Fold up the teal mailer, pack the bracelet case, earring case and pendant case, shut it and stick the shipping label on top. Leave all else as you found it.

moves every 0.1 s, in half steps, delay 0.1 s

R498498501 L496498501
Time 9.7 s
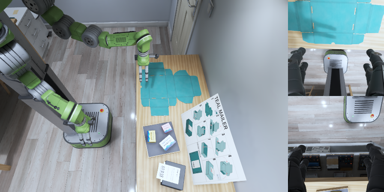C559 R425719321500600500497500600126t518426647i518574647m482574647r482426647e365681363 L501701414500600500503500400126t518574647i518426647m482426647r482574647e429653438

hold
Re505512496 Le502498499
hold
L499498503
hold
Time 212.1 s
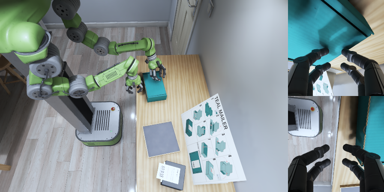C559 R486728395506600501599494513028t518479647i518522646m482521647r482479646e413678369 L530730423539584461572499569026t518519647i518477648m482481646r482519646e432690458

R514488485502504461500 L492516503504496488500
R514486485502504461500 L495510504503498497500t500499499i500496502
R513486483502504461500 L489478510500498513500i500497502
R513486483503504461500 L482444521499496528500i500498502
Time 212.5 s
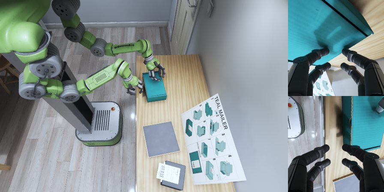C559 R490725392530595502595470511026t518479647i518521646m482521647r482479646e401683364 L529730423546581463570493571026t519520647i518478647m482481646r482519646e426693458

R511486483503504461500 L472422535498490532500i500502500
R511486483503504459500 L460432550503484533500i500505498
R509486484503504459500 L452446557505480532500i500505498
R509486484503504459500 L453448560505478532500i500504498
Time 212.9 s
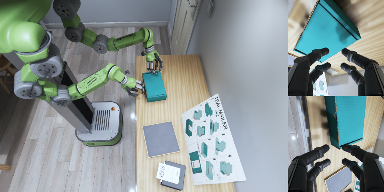C559 R494722389555584503583445507026t518479647i518521646m482521647r482479646e389687359 L523719430531589465565507576026t519519646i518477648m482481646r482519646e431686459

R511488483503504461500 L453450560505476532500
R515490482503504461500 L454452562505476534500
R515490482503506459500 L454452562505478534500
R514490485502506461500 L456454557505478532500
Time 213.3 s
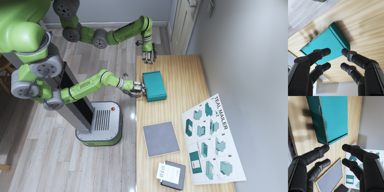C559 R498718385578563503562422503026t518479647i518521646m482521647r482479646e379689355 L512708444513595472546519587022t519519646i518481646m482481646r482519646e432678462

R506494492502502474500 L471468538503486520500
hold
R497500499
hold
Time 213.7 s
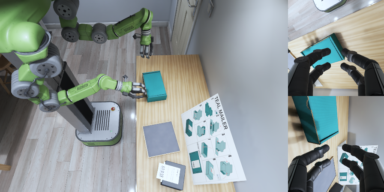C559 R499717383587550502550413501026t518479647i518521646m482521647r482479646e374689353 L507703450505597474537522590022t519519646i518481646m482481646r482519646e432669464

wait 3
R497500499
hold
hold
R498500501
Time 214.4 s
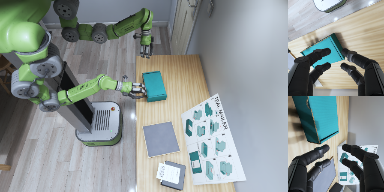C559 R499717383586550502550413501026t518479647i518521646m482521647r482479646e374690353 L507703450504597474537522590022t519519646i518481646m482481646r482519646e432669464

hold
B499498500
B497491500
B494481500
B490471500
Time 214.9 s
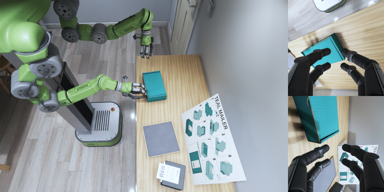C559 R499717382586550502550414501026t518479647i518521646m482521647r482479646e373690352 L507703449504596474537523590022t519519646i518481646m482481646r482519646e431669463

B487461500
B484453500
B482446500
B479441500
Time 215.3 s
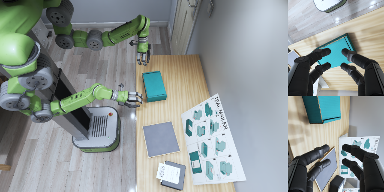C559 R493717364586550502550414501026t518479647i518521646m482521647r482479646e368689337 L501703431504597474537522590022t519519646i518481646m482481646r482519646e427669448

B478437500
B478435501
B478436501
B478437500
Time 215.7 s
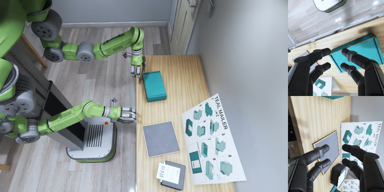C559 R485717338587550502550413501026t518479647i518521646m482521647r482479646e360690311 L492703405504597474537522590022t519519646i518481646m482481646r482519646e419669422

L498500501 B479440500
B482445500
B484451500
B486459500
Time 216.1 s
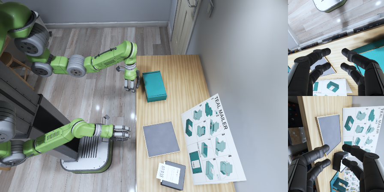C559 R477717313587550503550413501026t518479647i518521646m482521647r482479646e353690286 L485702380504597475537522590022t519519646i518481646m482481646r482519646e411669397

B488467500
B492478500
B496488500
hold
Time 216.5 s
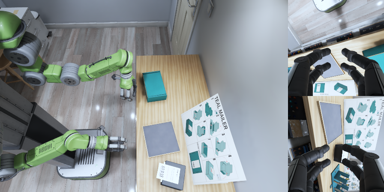C559 R473717300587550503550413501026t518479647i518521646m482521647r482479646e348690272 L480702368504597475537522590022t519519646i518481646m482481646r482519646e406669383

hold
hold
hold
hold
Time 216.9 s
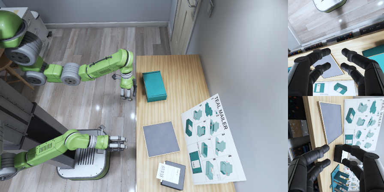C559 R474717301586550502550414501026t518479647i518521646m482521647r482479646e348690271 L481703369504597474537523590022t519519646i518481646m482481646r482519646e406669382

hold
R526508476501508496500
R557518457499514490500
R573522448498518488500
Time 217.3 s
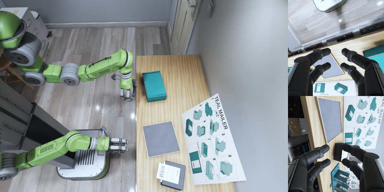C559 R477719298587548499548413499026t518479647i518521646m482521647r482479646e349690272 L480703368504597475537522590022t519519646i518481646m482481646r482519646e406669382

R572522446498518488500
R572522444498520488500
R567522443498520488500
R568522445498518488500
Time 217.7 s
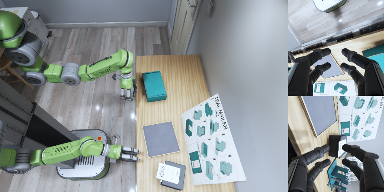C559 R493723286590541487541409495026t518479647i518521646m482521647r482479646e359696278 L481703368504597474537522590022t519519646i518481646m482481646r482519646e406669382

R569524447499518485500
R569532453498514482500
R562538464495510479500
R538528481495504485500
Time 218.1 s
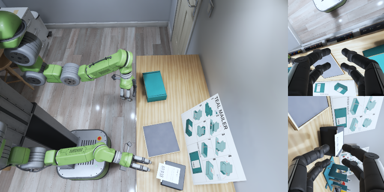C559 R507729276592531477530405492026t518479647i518521646m482521647r482479646e371700281 L481703368504597474537522590022t519519646i518481646m482481646r482519646e406669382

hold
hold
hold
hold
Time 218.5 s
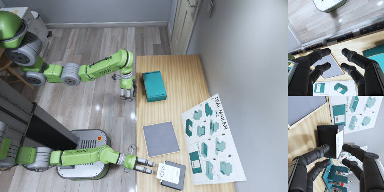C559 R510732274593526475525403494026t518479647i518521646m482521647r482479646e376703282 L481703368504597474537522590022t519519646i518481646m482481646r482519646e405669382

hold
R501498502
R501498502
hold
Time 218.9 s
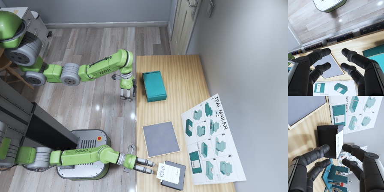C559 R510732275593526475525403494026t518479647i518521646m482521647r482479646e376703282 L481703368504597474537522590022t519519646i518481646m482481646r482519646e406669382

hold
hold
R520504495500502494500
R541510490498502488500
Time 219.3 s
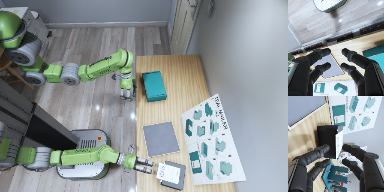C559 R511732275593526475525403494026t518479647i518521646m482521647r482479646e376702282 L481703368504597474537522590022t519519646i518481646m482481646r482519646e405669382

R547510490498500488500
R537510491497500491500
R519504494
hold
